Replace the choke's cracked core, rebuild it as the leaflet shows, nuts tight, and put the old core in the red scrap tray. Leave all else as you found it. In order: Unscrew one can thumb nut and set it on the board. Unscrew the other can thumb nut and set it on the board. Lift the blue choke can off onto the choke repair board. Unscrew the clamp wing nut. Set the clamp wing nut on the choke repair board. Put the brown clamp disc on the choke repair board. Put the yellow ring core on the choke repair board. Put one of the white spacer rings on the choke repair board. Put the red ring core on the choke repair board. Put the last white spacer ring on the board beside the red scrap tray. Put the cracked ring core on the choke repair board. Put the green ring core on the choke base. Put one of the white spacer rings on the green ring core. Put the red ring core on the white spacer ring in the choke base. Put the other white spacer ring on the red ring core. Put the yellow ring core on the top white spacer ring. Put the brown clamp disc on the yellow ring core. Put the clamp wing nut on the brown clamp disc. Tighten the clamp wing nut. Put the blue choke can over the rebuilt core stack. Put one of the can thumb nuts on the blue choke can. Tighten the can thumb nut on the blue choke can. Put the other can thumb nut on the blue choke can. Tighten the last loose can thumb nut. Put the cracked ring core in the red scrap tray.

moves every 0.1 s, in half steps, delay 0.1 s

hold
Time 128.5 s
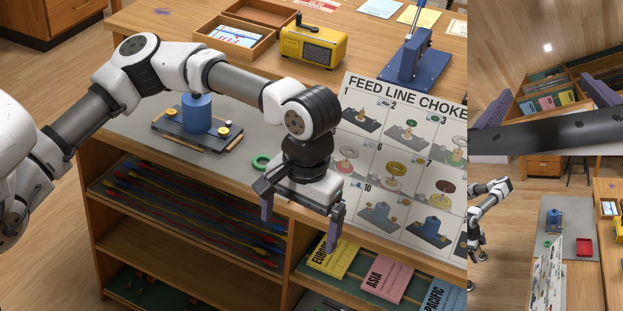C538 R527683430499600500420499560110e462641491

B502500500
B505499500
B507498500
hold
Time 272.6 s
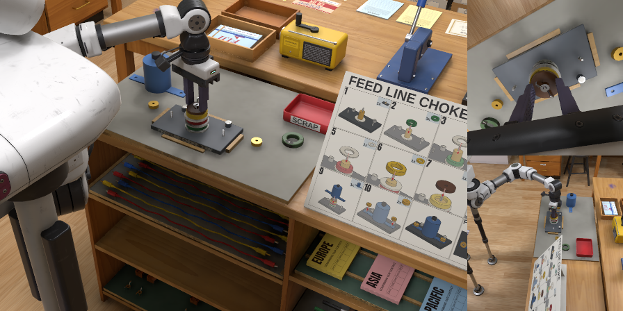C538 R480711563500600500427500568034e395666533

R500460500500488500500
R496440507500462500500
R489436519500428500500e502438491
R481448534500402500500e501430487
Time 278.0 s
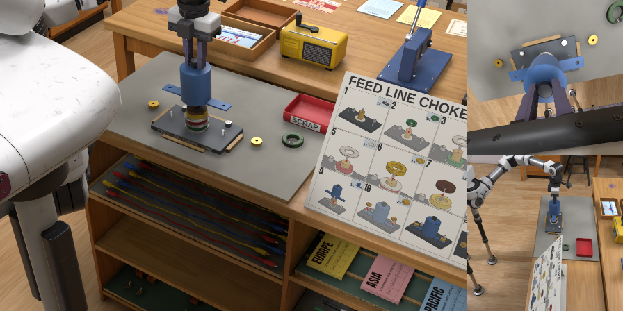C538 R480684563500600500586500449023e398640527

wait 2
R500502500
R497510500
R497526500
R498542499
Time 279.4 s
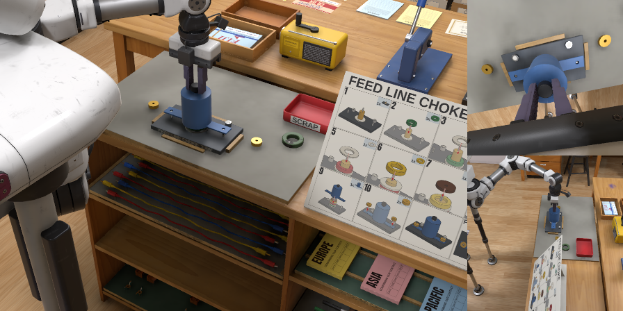C538 R480701563500600500586500449023e396647529

hold
hold
R500508500
R500520500500500500517
R500520500
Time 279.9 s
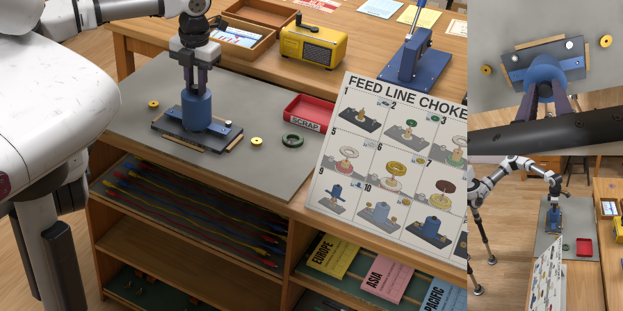C538 R480702563500600500586500449023e396648529

R500510500
hold
hold
hold
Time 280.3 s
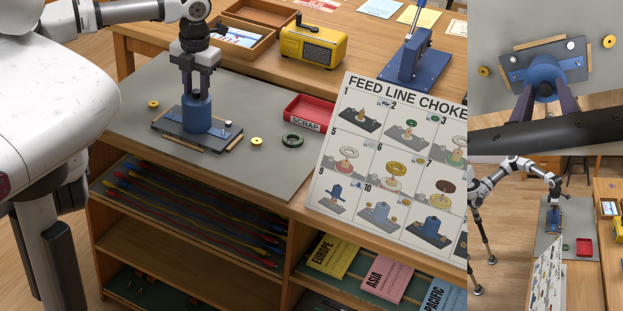C538 R480704563500600500586500449040e396649529

hold
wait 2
R499478502500500500495
R495456503
R477452520
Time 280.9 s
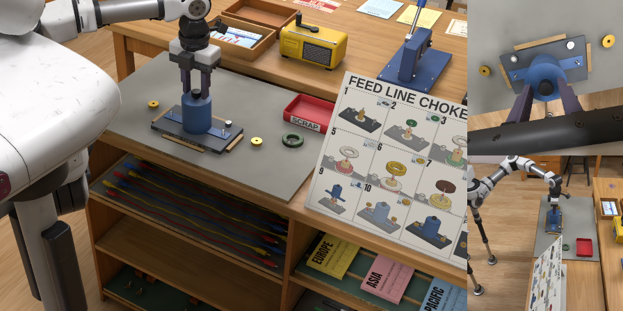C538 R480700563500600500586500449040e396647529

R456468539
R433484559
R421494569
R416506575
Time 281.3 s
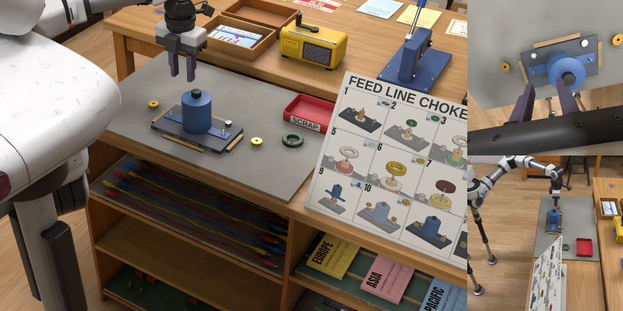C538 R468696573500600500586500449035e390647527

R420518574
R431542562
R445566548
R467588529
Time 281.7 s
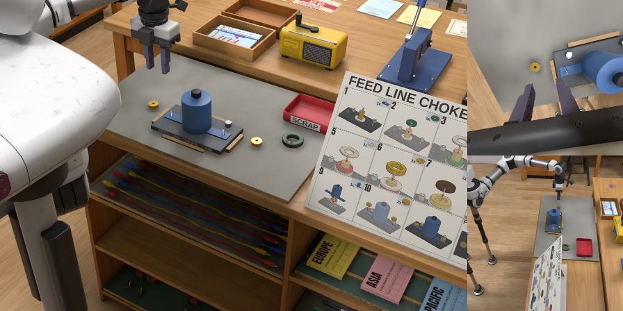C538 R454703586500600499586499449035e386652526

R484596515
R496586505502500501500
R499562502
R500532500
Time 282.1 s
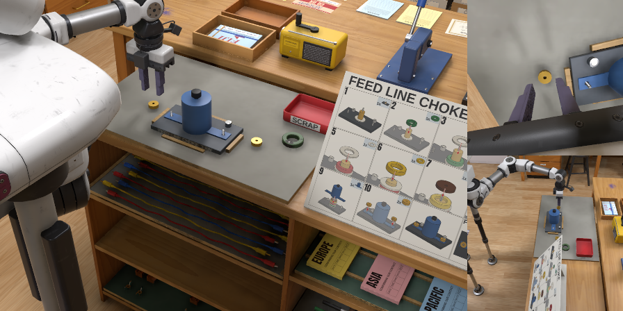C538 R452720588500600500586500449035e384660527

hold
R500502500
R500500500
hold
R500508500
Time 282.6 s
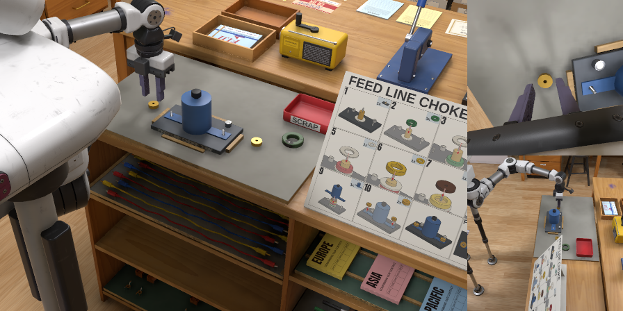C538 R451722588500600500586500449035e384661527

R498524499
R498534499
R500532500
R500520500500500500477
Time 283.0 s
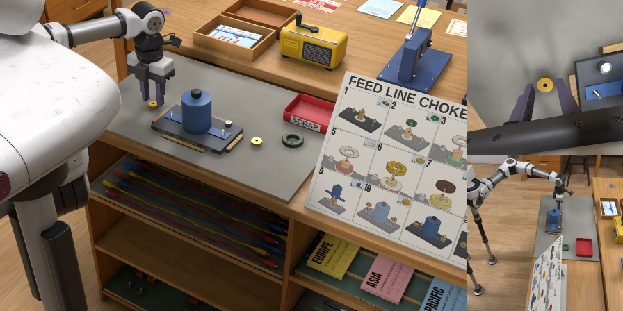C538 R451727588500600500586500449035e384663527

R500512500
hold
hold
hold
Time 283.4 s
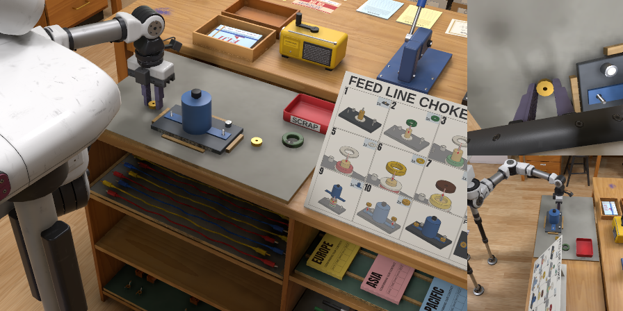C538 R451728588500600500586500449025e384664527

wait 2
R503476497500490500500
R507450492500478500500
R517436478500466500500
R528444458500456500500
R544460440500450500500
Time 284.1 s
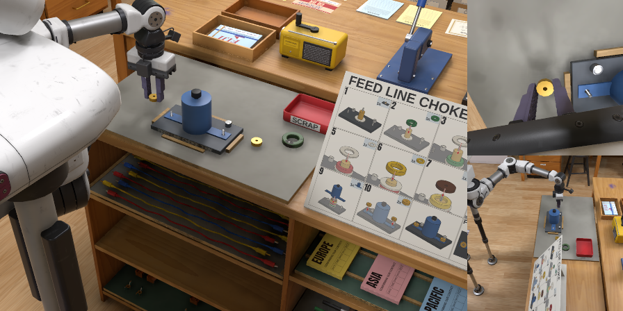C538 R453719585500600500594500465025e384658526

R550476430498448499500
R547490437498454499500
R533498452498466499500
R518500476500482500500e503502503
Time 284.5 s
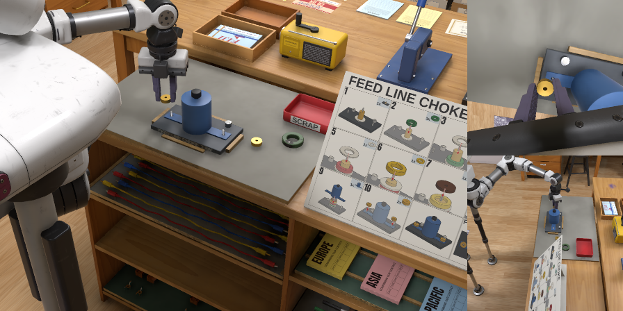C538 R463715572500600500600500498025e385653526

Re500508503
R501500498
hold
hold
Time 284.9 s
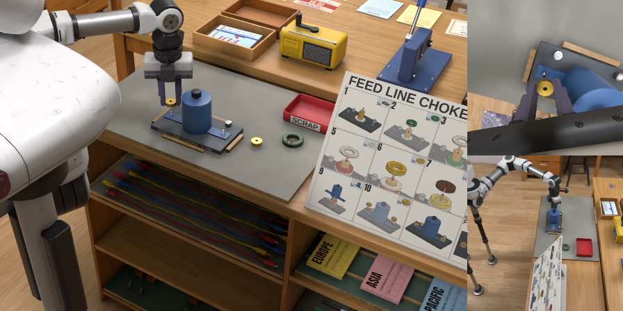C538 R464715570500600500600500503025e385654526

R499508507
R498518511
R499524510
R500522503
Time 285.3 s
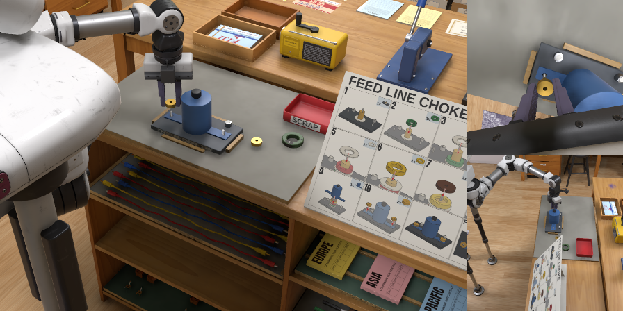C538 R464717572500600500600500503025e385655527

R500518500
R500514500
R500510500
R500508500
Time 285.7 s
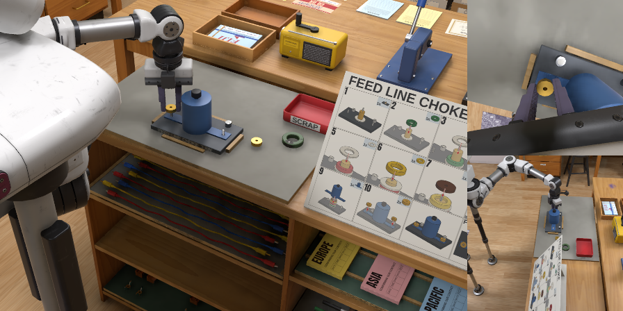C538 R464721572500600500600500503025e385657527

hold
R500502500
hold
hold
R500506500
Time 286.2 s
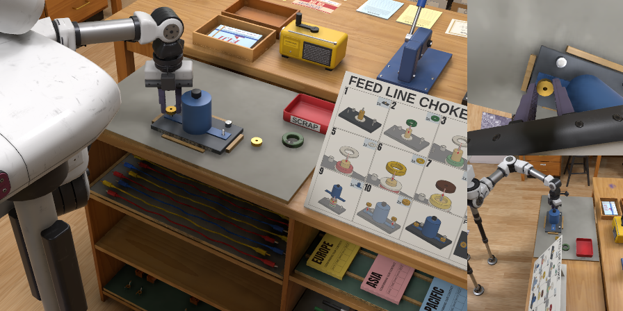C538 R464722572500600500600500503025e385657527

R500512500500508500500
R500510500500548500500
R500506500500594500500
R500506500500622500500
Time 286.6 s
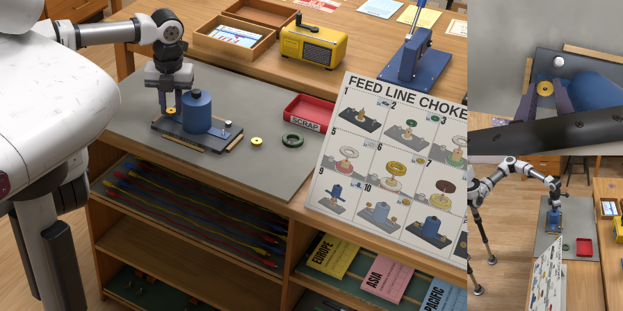C538 R464723572500600500596500472025e385659527

R500504500500628500500
R500504500502630501500
R500504500502630501500
R499504502502630501500
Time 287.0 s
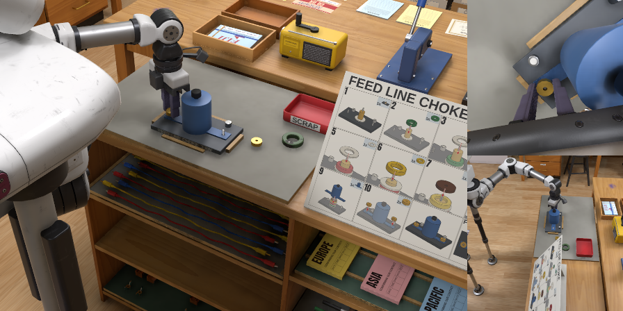C538 R464723572500600500538500408025e385662528

R499504502502630501500
R499502502502628501500
R499502502502620501510
R499502502502580501500
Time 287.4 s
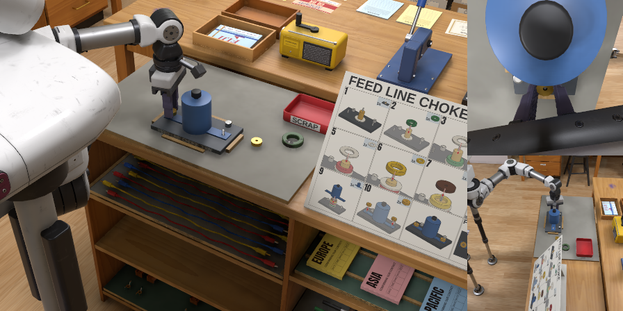C538 R464723572500600500453500412025e384664528

hold
hold
R499500502
R487500502
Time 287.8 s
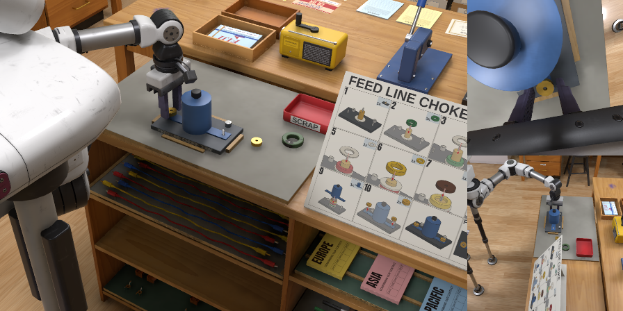C538 R464723572500600500441500419035e384664528

R479500503
R499500486
R529500470500502500500e509506505
R533500462
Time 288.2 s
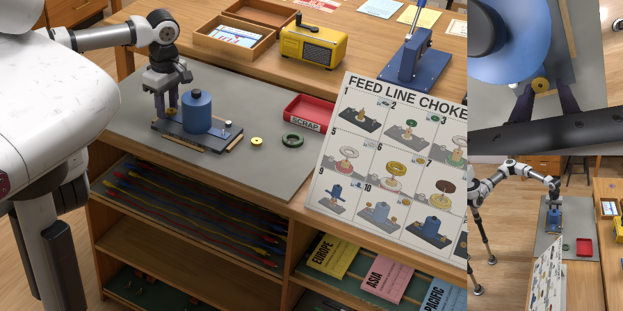C538 R464723570500600501441501419036e384664527

R513500466
R491500468
R479500466
R473500476
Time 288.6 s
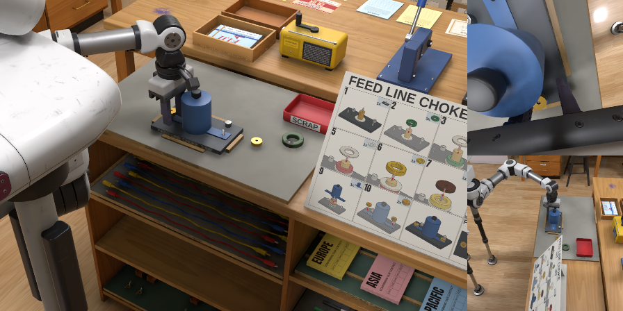C538 R464723564500600500440500420036e381664526

R472500492
R461500514
R451500532
R460500540
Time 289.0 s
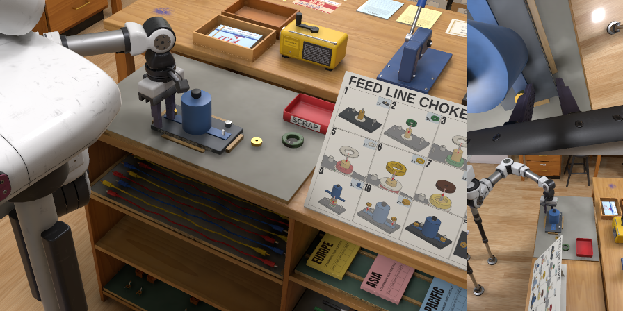C538 R457723564500600500440500420035e376665523

R485500535
R508500533
R524502534
R529502525
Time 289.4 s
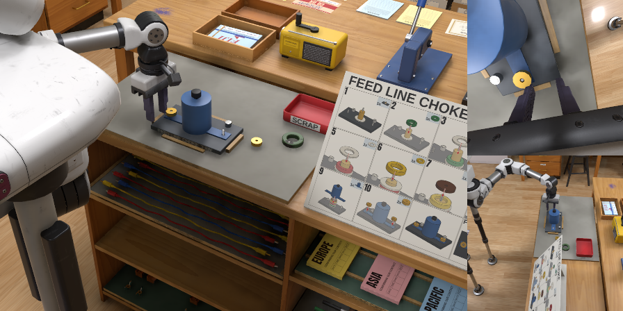C538 R456723571499600500441499419035e379665525

R532502509
R540500484
R550500467
R540500460
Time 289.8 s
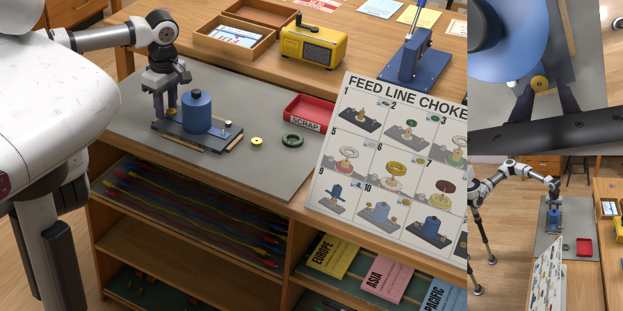C538 R464723570500600500441500419036e384665527

R516500466
R492500469
R478500468
R473500476
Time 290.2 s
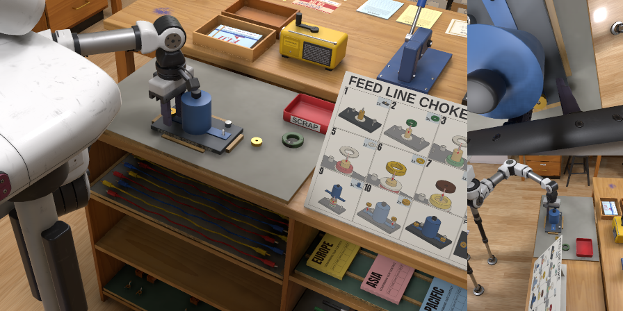C538 R464723564500600500440500420036e381664526

R472500492
R463500515
R451500532
R460500540
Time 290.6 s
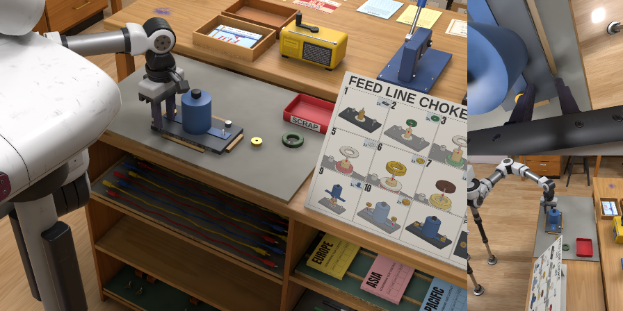C538 R457723564500600500440500420035e376664523

R484502534
R510502535
R522502535
R529502525
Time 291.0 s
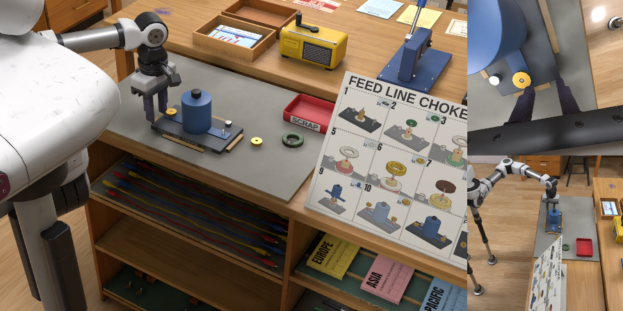C538 R456724571499600500441499419035e379665525

R532502509
R543500487
R551500472
R532500485
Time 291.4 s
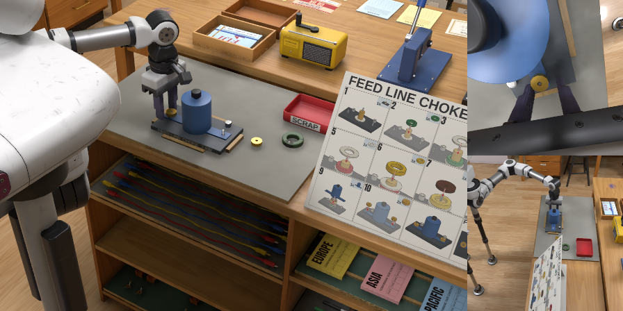C538 R464724571500600500441500419036e384664528

R503500508498492499500
R493500518498452499500
R496500510498410499500
R502500501500386500500e498496499
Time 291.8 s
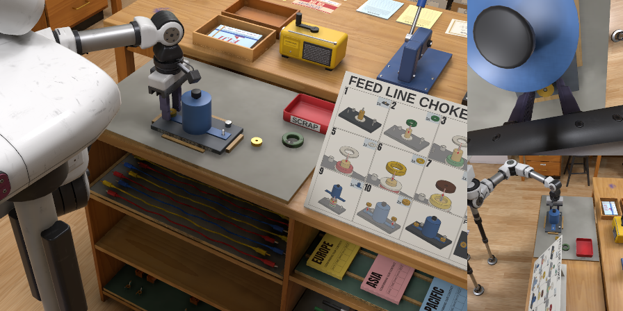C538 R464724572500600500468500405035e385664528

R500500500500380500500
R500500500500378500500
R500500500500378500500
R500500500500378500500
